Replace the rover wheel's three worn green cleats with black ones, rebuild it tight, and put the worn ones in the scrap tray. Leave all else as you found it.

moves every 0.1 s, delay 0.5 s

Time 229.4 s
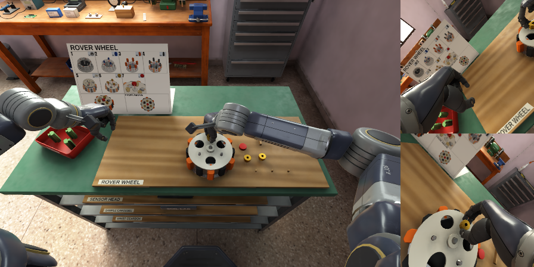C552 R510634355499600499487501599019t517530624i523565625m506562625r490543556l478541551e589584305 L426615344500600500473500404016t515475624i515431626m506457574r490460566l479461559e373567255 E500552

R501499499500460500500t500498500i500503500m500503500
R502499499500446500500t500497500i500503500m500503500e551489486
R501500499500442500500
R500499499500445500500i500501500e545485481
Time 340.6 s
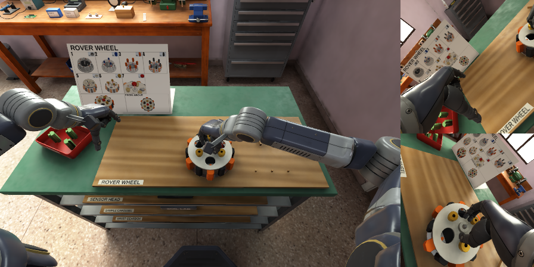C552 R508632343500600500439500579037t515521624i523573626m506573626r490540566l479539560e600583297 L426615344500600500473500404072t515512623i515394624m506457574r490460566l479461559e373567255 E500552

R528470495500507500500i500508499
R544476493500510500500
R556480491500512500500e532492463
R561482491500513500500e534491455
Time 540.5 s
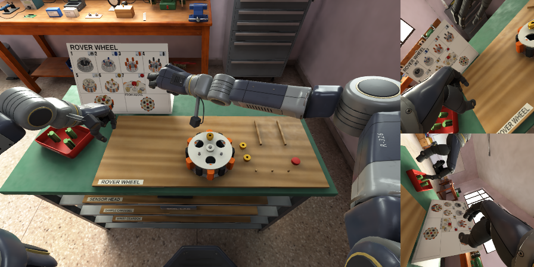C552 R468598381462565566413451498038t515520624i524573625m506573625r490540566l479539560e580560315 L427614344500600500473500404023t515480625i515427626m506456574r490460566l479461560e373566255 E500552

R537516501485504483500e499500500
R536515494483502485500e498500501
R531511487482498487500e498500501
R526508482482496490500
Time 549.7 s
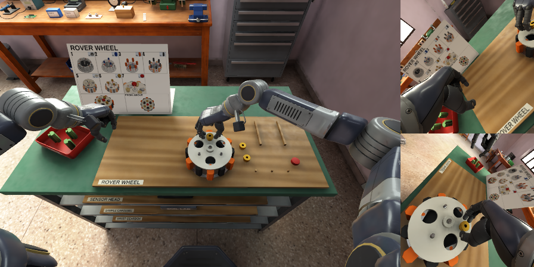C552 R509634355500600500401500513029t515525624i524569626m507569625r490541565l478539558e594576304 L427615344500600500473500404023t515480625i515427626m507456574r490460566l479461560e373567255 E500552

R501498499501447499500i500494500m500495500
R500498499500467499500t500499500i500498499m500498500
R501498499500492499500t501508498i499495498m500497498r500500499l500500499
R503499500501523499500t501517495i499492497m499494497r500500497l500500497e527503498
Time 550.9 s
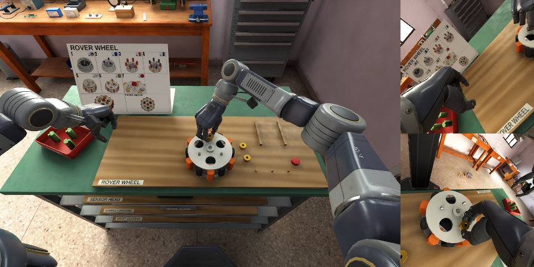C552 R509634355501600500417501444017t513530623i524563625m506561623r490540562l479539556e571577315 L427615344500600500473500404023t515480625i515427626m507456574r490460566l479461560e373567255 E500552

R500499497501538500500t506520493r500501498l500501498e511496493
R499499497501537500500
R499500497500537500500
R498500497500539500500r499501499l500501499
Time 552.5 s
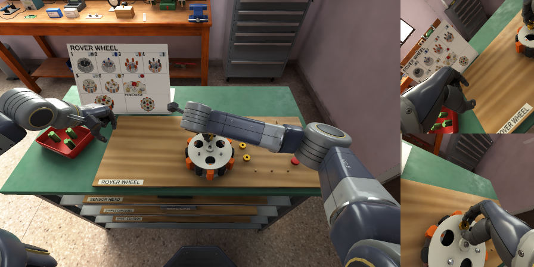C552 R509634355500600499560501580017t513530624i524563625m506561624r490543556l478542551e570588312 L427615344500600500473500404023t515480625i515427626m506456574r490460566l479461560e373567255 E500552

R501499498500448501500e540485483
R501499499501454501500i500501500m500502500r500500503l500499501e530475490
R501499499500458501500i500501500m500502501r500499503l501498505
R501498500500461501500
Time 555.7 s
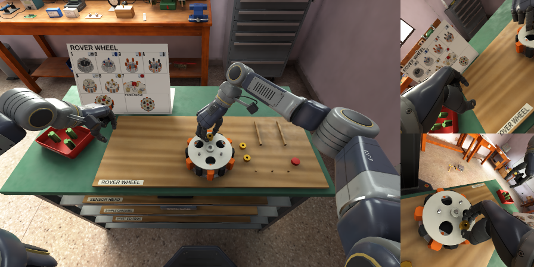C552 R509634355501600500409501460017t513531624i524563625m506561624r491540559l479540553e577578313 L427615344500600500473500404023t515480625i515427626m507456574r490460566l479461560e373567255 E500552

R500499498500536500500r500501499
R500500498500536500500e499499501
R499500498501537500500
R499499498501540500500
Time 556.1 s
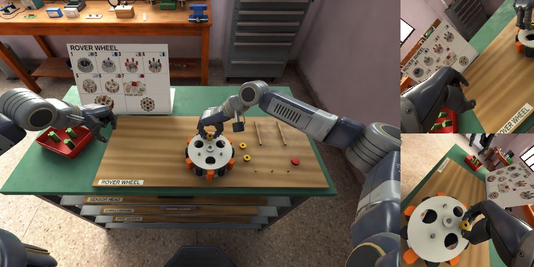C552 R509634355501600499404501530017t513531624i524563626m506561624r490542557l479541552e594579303 L427615344500600500473500404023t515480625i515427626m506456574r490460566l479461560e373567255 E500552

R499499498500542500500
R498499499500547500500e468515515
R498499499501554499500
R498499499501558499500e446512521
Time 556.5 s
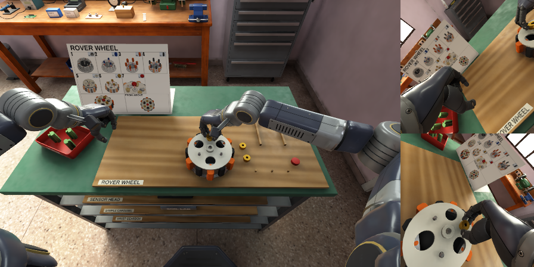C552 R509634355500600499434501575017t514531624i524564626m506561624r490543556l478541551e598577302 L427615344500600500473500404023t515480625i515427626m507456574r490460566l479461560e373567255 E500552

R499499500501559499500t507521493m500493497
R499499500501542499500t503510497i499494498m500496498e456505511
Rt501500500i500501500m500501500
R499499500500487500500t500499500i500502500m500501500
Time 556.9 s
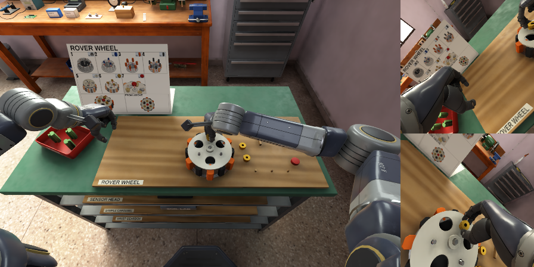C552 R509634355499600499497501600017t514530624i524563626m506561624r490543556l478541551e589583305 L426615344500600500473500404023t515480625i515427626m507456574r490460566l479461560e373567255 E500552

R500499500500460500500t501498500i500503500m500502500e536494492
R500499500500446500500t501497500i500504500m500503500e550490486
R500499499500443500500t501496500i500504500m500505500r500499502l500499502e551487482
R501500498500446501500t501497500m500505500r500499504l500499503
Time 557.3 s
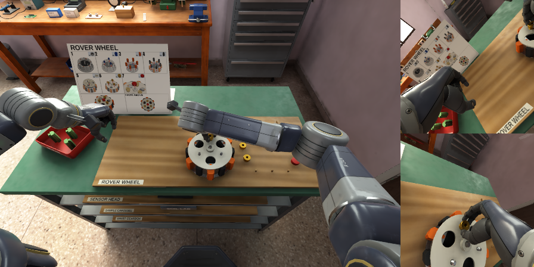C552 R509634355500600500562500579018t513530624i524563626m506561624r490543556l478541551e569587312 L427615344500600500473500404023t515480625i515427626m506456574r490460566l479461560e374567255 E500552

R501499499500452501500r500497505l501497504e534479487
R501499499500456501500t501500500r500499506l501499505
R501499500500461501500e515482495
R501499500500464501500r500501503l500500503
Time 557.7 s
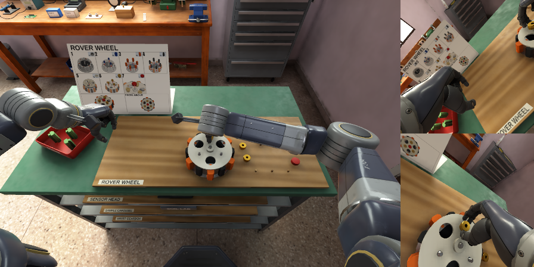C552 R509634355500600499506501600025t514526624i524567626m506565625r490543556l478541551e581585309 L427615344500600500473500404023t515480625i515427626m507456574r490460566l479461560e373567255 E500552

R501499500501465501500r500500502
R501499500500465501500r500500502l500500502
R501499500500464500500
R500499499500463500500r500500501
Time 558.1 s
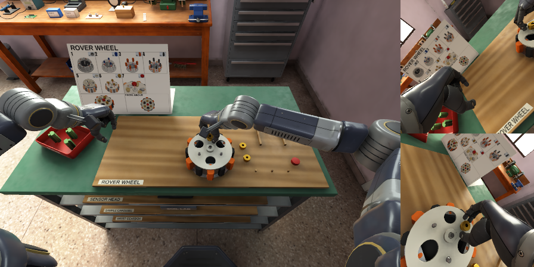C552 R509634355501600499439502579030t514524624i524569626m506569625r490540563l479539556e596576303 L427615344500600500473500404023t515480625i515427626m507456574r490460566l479461560e373567255 E500552

R500500499500459500500
R500500499500451500500
R500500498500446500500
R500499499500444500500
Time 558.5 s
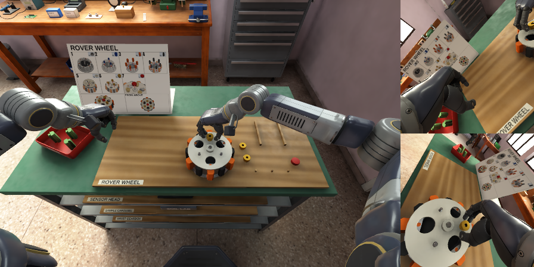C552 R509634355501600499407501537030t515524624i524569626m506569625r490541565l479539559e597575303 L427615344500600500473500404023t515480625i515427626m507456574r490460566l479461560e373567255 E500552

R500499499500442500500t500505500i500494500m500496501e434482524
R500499499500442500500
R501498499501453499500t500505500i500494500m500496500
R501499498501473499500t500505500i500498500m500494500
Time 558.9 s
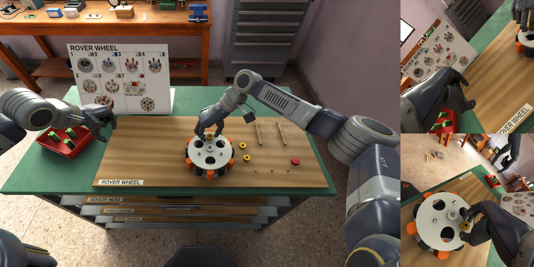C552 R509634355501600500405501470030t515524624i524569626m506569625r490540566l479539560e586579308 L427615344500600500473500404023t515480625i515427626m507456574r490460566l479461560e373567255 E500552

R503499499500501499500t501507498i499495498m500497498r500500499l500500499
R503500499500532499500t501515495i498491497m500494497r500500497l500500497e536506497
R503501499501552499500t502516495i498490497m500495497l501500497
R503499499500558500500t503517495m500495498r500500497e567516481
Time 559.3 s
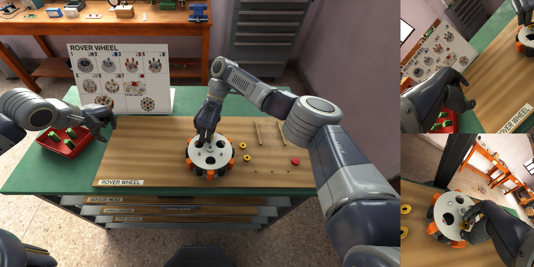C552 R509634355499600500459499409023t515528625i524565626m506566626r490540566l479539560e560574318 L427615344500600500473500404023t515480625i515427626m507456574r490460566l479461560e373567255 E500552

R502499498500558500500t505518495i498489497m500494498r500500497l501501498
R501499498500557500500t506520493i498487496m500492497l501501498e553511474
R500499498501553501500r500500497l500500498
R500499498501546501500r500500497l500500498e533498481
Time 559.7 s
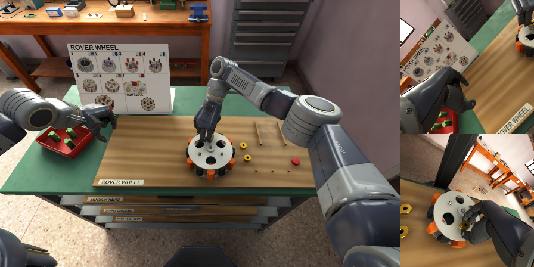C552 R509634355501600500444501417018t513530624i524564625m506562624r490540564l478539558e560573318 L427615344500600500473500404023t515480625i515427626m507456574r490460566l479461560e374566255 E500552

R500499498500541501500l500500498
R500499498500539501500r500501497l500501498
R500499498501537500500e509493495
R499499498500536500500
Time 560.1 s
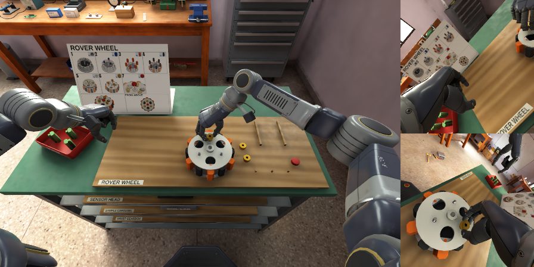C552 R509634355501600500401501489017t512531624i524564626m506562624r490540561l479540555e586579308 L427615344500600500473500404023t515480625i515427626m507456574r490460566l479461560e373567255 E500552

R499499497500536500500t507520493m499493497r499501499l500501499
R499499498501538500500
R499499498501542500500
R498499498501545500500m500494498r500501499e474514513
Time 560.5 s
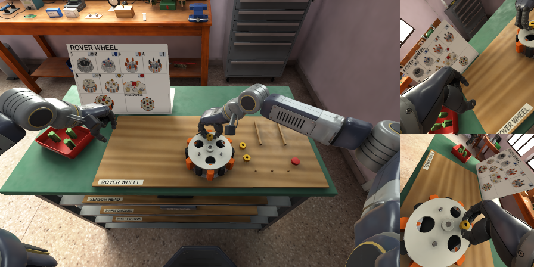C552 R509634355501600499413501549017t513531624i524564625m506561624r490541558l479540553e597577302 L426615344500600500473500404023t515480625i515427626m507456574r490460566l479461560e373567255 E500552

R498499499501551500500
R498499499501557500500e451514520
R498499500501559500500
R498499500501553499500t504515495i499491497m500496498e447508514
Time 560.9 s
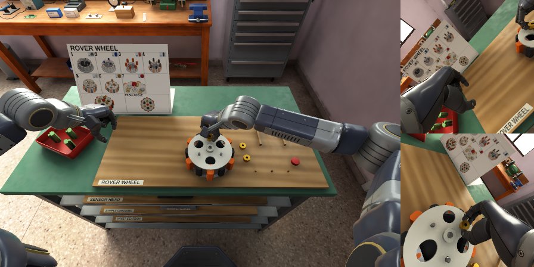C552 R509635355500600499452501588017t514531624i524564626m505561624r490542557l478541551e596578302 L427615344500600500473500404023t515480625i515427626m507456574r490460566l479461560e373567255 E500552

R499499500501530499500t502505499i500498500m500499500
R499499500501502500500t501499500i500501500m500501500
R499498500500472501500t501498500i500503500m500502500
R500499500500451501500t501497500i500504500m500503500e545489490
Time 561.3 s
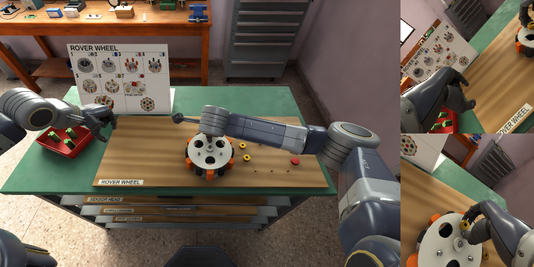C552 R509634355499600499530501595017t514530624i524563625m506561624r490543556l478542551e581584309 L426615344500600500473500404023t515480625i515427626m507456574r490460566l479461560e373567255 E500552

R500499500501443500500t501497500i500504500m500503500
R500499499501443500500m500503500e549486481
R500499498500448501500t500499500m500502500e539482484
R501499498500454501500r500499502l500499502e527477490
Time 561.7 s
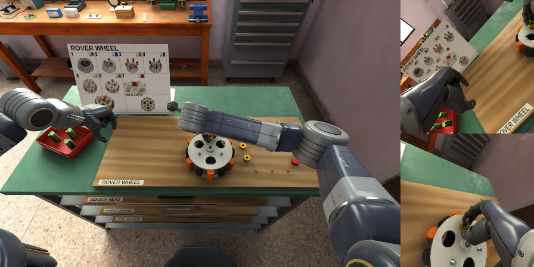C552 R509635355500600499555501584020t513528624i524565626m505562624r490543556l478542551e569587312 L427615344500600500473500404023t515480625i515427626m507456574r490460566l479461560e374567255 E500552

R501499499500459501500t501500500m500502500r500499504
R501499500500463501500m501502501l500498505
R501499500500465501500r500499506l500499503
R501498500500466501500
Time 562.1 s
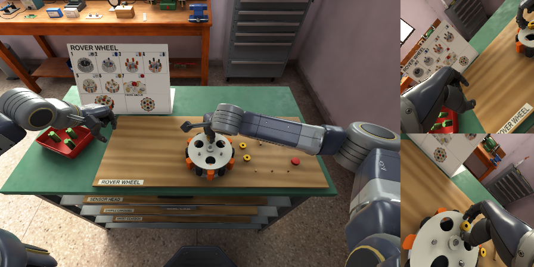C552 R509634355501600499474501597027t514525624i524569626m505566624r490543556l478542551e589581306 L427615344500600500473500404023t515480625i515427626m507456574r490460566l479461560e373567255 E500552

R500499499500465501500m500501500r500499505l501500502
R500499499500463501500r500500502
R500499499500461500500r500500502
R500500499500455500500l500500502e467513516
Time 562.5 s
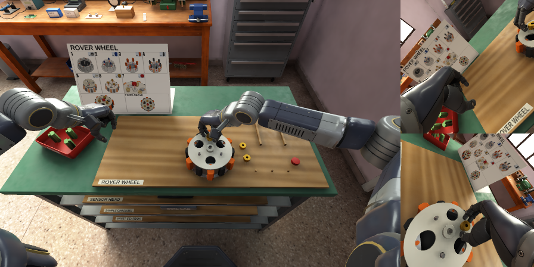C552 R509634355501600499424501565029t514525624i524569626m506568625r490541560l478540555e597573303 L427615344500600500473500404023t515480625i515427626m507456574r490460566l479461560e373567255 E500552

R500500499500448500500
R500500498500444500500
R500499499500443500500t500501501i500496500m500498500e439483526
R501499499500442500500t500504501i500494500m500495500
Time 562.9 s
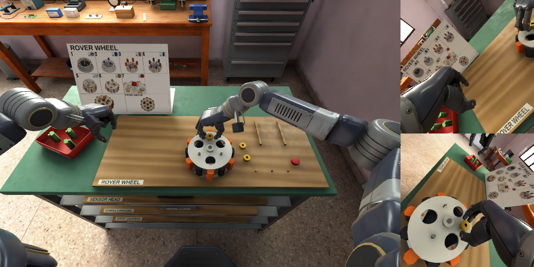C552 R509634355501600500401501516029t515525624i524569626m506569625r490540565l479540557e595577304 L427615344500600500473500404023t515480625i515427626m507456574r490460566l479461560e373567255 E500552

R501499499501443499500i500494500
R500498499501461499500t500506500i500495500m500495500
R501498499500485499500t500503499i499497499m500499500
Rt501512496i499493497m500496498r500500498l501500499
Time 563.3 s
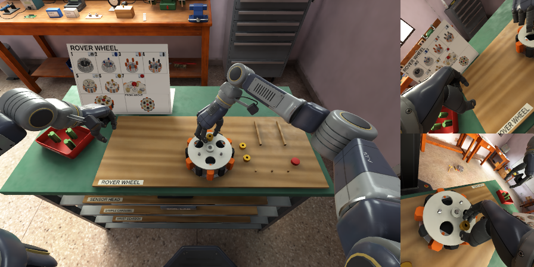C552 R509634355500600500419500441029t515525624i524569626m506569625r490540566l478539559e577579312 L427615344500600500473500404023t515480625i515427626m507456574r490460566l479461560e373567255 E500552

Rt501519494i498489497m500494497r500500497l501500497
Rt502521494i498489497m500493497
Rt502520494i498488497m500493497r500500497
R502498498501501500500t502518494r500500497l500500498
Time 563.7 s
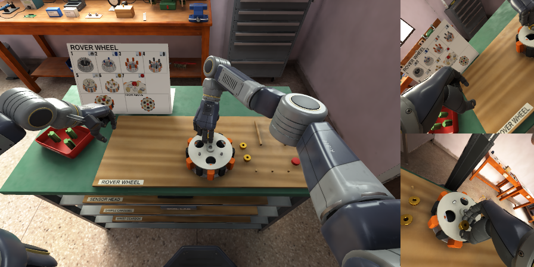C552 R509634355499600500474500404021t515528625i525565626m506564625r490540566l478539559e552572319 L427615344500600500473500404023t515480625i515427626m506456574r490460566l479461560e374567255 E500552

R502499498501520500500t501516495i498489497m500494498l500500498e525502500
R502500498501543500500t501515496i498490497r500500497l500501498
R502500498500555500500t502515495l500501498
R501499499500559500500i498491497r500501497l500501498e564517478
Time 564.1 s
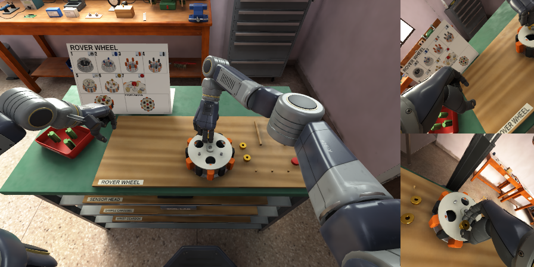C552 R509634355500600500474500403018t515530624i524564626m506563624r490540563l479540556e550572318 L427615344500600500473500404023t515480625i515427626m507456574r490460566l479461560e373567255 E500552

R501499499500558500500t505515495m499495498l500501498
R501499499501555501500t505514496r500501498l500501498e549510474
R500499499501550501500
R500499498501544501500i498492498m500496499r499501499e528497483
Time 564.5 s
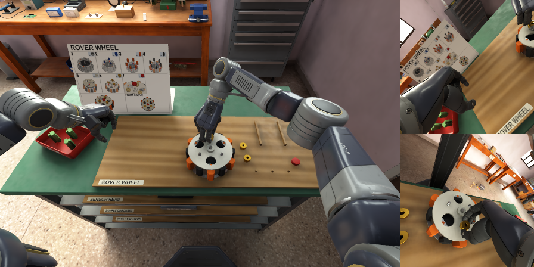C552 R509634355501600501437501423018t513530624i524563626m506563624r490540560l479540554e563574317 L427615344500600500473500404023t515480625i515427626m507456574r490460566l479461560e374567255 E500552

R500499498501541501500
R500499498500539501500r500501499
R500499498500537500500t504513496r500501499e505498497
R500499498500536499500
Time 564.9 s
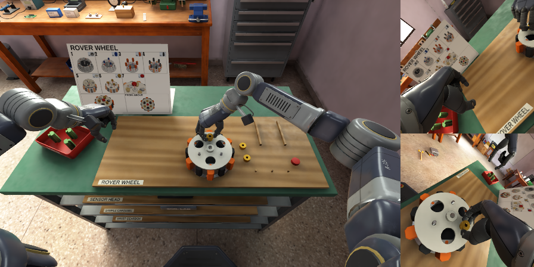C552 R509634355501600500400501497018t514530624i524563626m506563624r490541557l478541551e588580307 L427615344500600500473500404023t515480625i515427626m507456574r490460566l479461560e373567255 E500552

R499499498500538500500
R499499499501541500500
R499499499501543499500
R499499499501548499500e466512517
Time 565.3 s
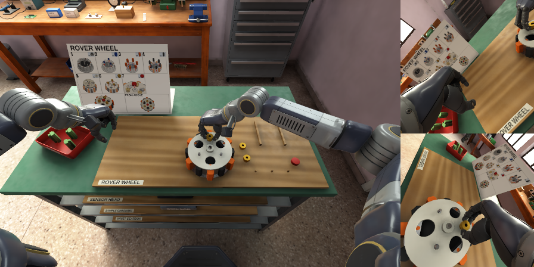C552 R509635355500600499417501555018t514530624i524564626m506563625r490542556l478542551e597578301 L427615344500600500473500404023t515480625i515427626m507456574r490460566l479461560e373567255 E500552

R499499499500554499500
R499499500500558499500e446511520
R499499500500558499500t504512497
R499499499501540499500t502506499i500497499m500499499
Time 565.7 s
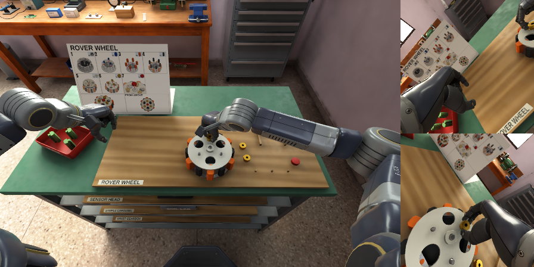C552 R509634355499600499462501592019t514530624i524564626m506563625r490543556l478542551e595581302 L426615344500600500473500404023t515480625i515427626m507456574r490460566l479461560e373567255 E500552

R500499499501514499500t501500500i500501500m500501500
R500499499500485499500t501498500i500502500m500502500e513494500
R501499499500460499500t501497500i500503500m500503500
R501499499500447500500t500496500i500504500m500503500e549490486
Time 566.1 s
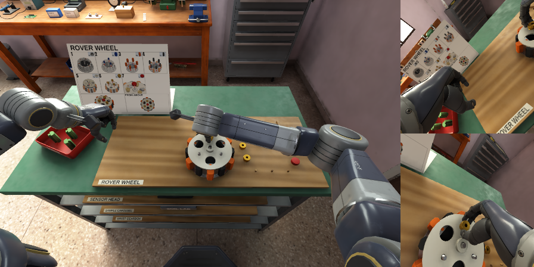C552 R509635355499600499542501591019t514529624i524563626m506562625r490543556l478542551e577587309 L427615344500600500473500404023t515480625i515427626m507456574r490460566l479461560e373567255 E500552

R501499499500444500500t501502500i500498499m501499500r500498505l500498504
R501499499500458500500t501506500i500494499m501496500r500498510l501497509e535490486
R501499499501478501500t501506500
R500499499500492501500t500501500i499500500m500501500
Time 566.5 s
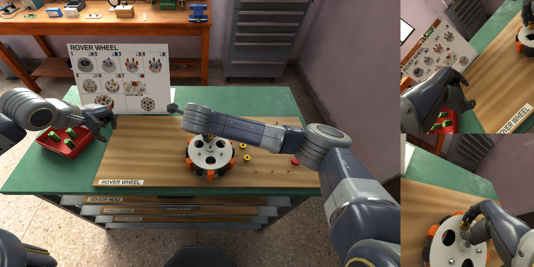C552 R509634355500600500546500589022t514528624i524565626m505565625r490543556l478542551e571588311 L427615344500600500473500404023t515480625i515427626m507456574r490460566l479461560e374567255 E500552

R500500499500498500500t500505498i499499499m500498499r500500501l500501500
Rt500510497i499496499m500496498r500500497l500500498
R501499499t501513497i499494499m500494498l501500497
Rt501512497r500500497l501501497
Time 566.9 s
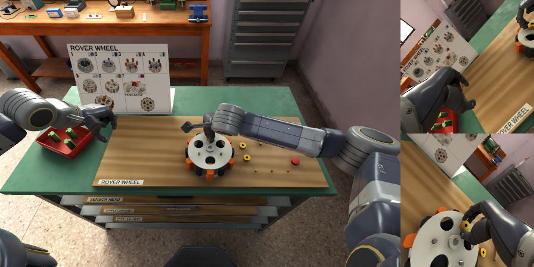C552 R509634355500600500480500598021t515528625i524564625m506565625r490540563l479539557e589584305 L426615344500600500473500404023t515480625i515427626m506456574r490460566l479461560e373567255 E500552

R501499500m499494498r500500497l501501497
Rt500508498i500496499m499495499
Rr500500497l500500498
R501499500500504500500t501512497i500495498m500494498l500500498
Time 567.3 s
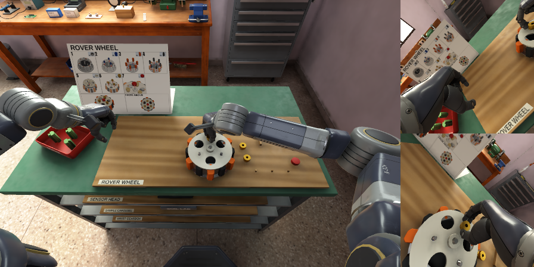C552 R509634355500600500476500597020t515529624i523563625m506565625r490540564l479539558e591583304 L427615344500600500473500404023t515480625i515427626m507456574r490460566l479461560e373567255 E500552

R502500500500515500500t501518494i499492497m500491496r500501497l500500498
R502500499500525500500t502519494l500501498e481505509
R502499499500529500500t502520494i498492498m500491497r500501498
R502499500500526500500r500501498l500501499
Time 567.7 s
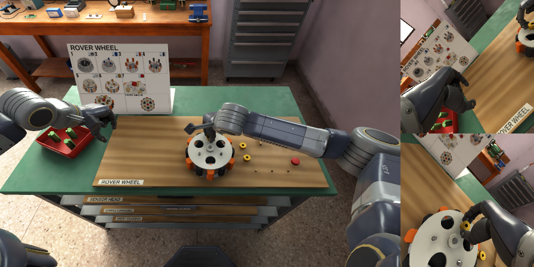C552 R509634355500600500476500597019t515529624i524563626m506564625r490540561l479540555e591583304 L427615344500600500473500404023t515480625i515427626m506456574r490460566l479461560e373567255 E500552

R502499500500515500500i498491497m500490496l500501499
R502499499t504522493i498491497m500489496r499501499
Rt505525491i498489496m499488495r499501499
Rt505527490m499487494
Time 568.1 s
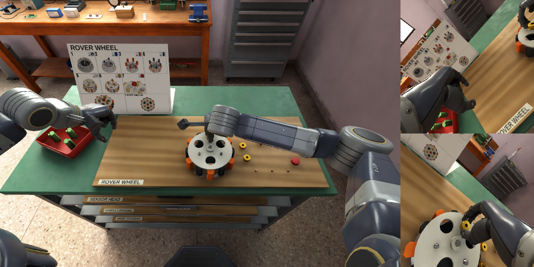C552 R509634355500600500502500600018t514530624i524562625m506564625r490541558l479540552e587585306 L427615344500600500473500404023t515480625i515427626m507456574r490460566l479461560e373567255 E500552

Rt503518495i498493498m500491497
R502499499500498499500t501504499i499498499m501498499
R503499499500490499500t500499500i500501500m501501500
R502500499500471500500t500498500i500502500m500503500e526491491
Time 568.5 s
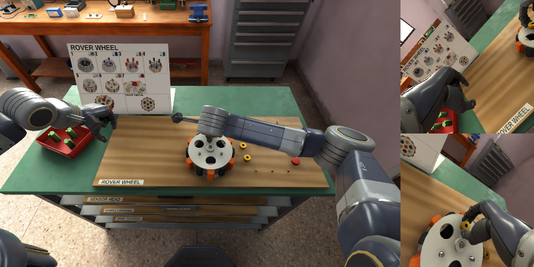C552 R509634355499600500521501598017t513530624i524561625m506564625r490542556l478542551e581587308 L427615344500600500473500404023t515480625i515427626m507456574r490460566l479461560e374567255 E500552

R502500499500456500500t499497500i500503500m500504500
R502500498500450500500t499496500i500505500m500504500r500499501l500500501e537484484
R501499498500450501500t500497500i500505500r500500503l501498503e529475490
R500499499500455501500t501499500r500499503l501497504
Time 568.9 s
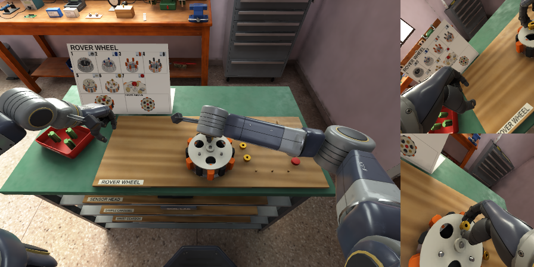C552 R509634355500600500518500598019t514529624i524562625m507564625r490543556l478542551e580587308 L427615344500600500473500404023t515480625i515427626m506456574r490460566l479461560e374567255 E500552

R500498500500461501500i499501500r500498507l500499504
R500498499500463502500t501507500i499495500m500495500r500498508l500499506
R500498499501464502500t501506500r500499506
R501499499500464501500t501506500i500495500m500495500
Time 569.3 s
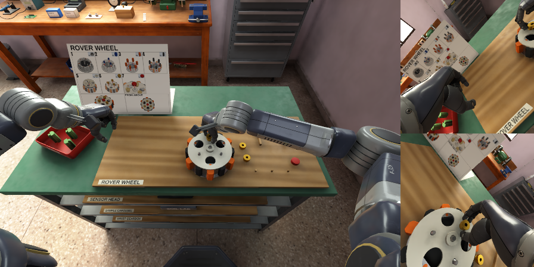C552 R509635355501600499448502585029t513524624i524568625m507569625r490542557l478541552e595579303 L426615344500600500473500404023t515480625i515427626m506456574r490460566l479461560e373567255 E500552

R500499499500472501500t500501500i500499500m500499500
R500499499500485501500t500505499i500496499m500498499r500500499l501501499e493502504
R501499498500503500500t500510497i499494498m499496498r500500497l501501497
R501500499500522499500t501514496i499493498m499495498
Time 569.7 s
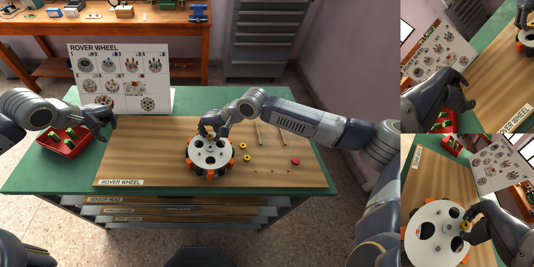C552 R509634355501600499413501549024t515527625i524566625m507567625r490540565l478539558e598575302 L427615344500600500473500404023t515480625i515427626m507456574r490460566l479461560e373567255 E500552

R501500499501533500500r500500497l501500497
R501499499501535500500i499493498m500494498r500500497e507493497
R501499499500535500500l501500498
R500499499500536500500t505512497r500500497l500500498
